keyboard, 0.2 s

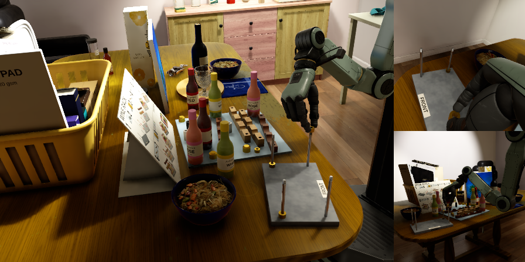R 302 502 936, 24 93 -27, -76 1 -65, 5, tips 20 38 149, 21 71 151, 8 53 81, -13 50 72. Base. Camera 666, -3 47 88, 100 6 0

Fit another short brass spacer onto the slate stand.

> f12 x5
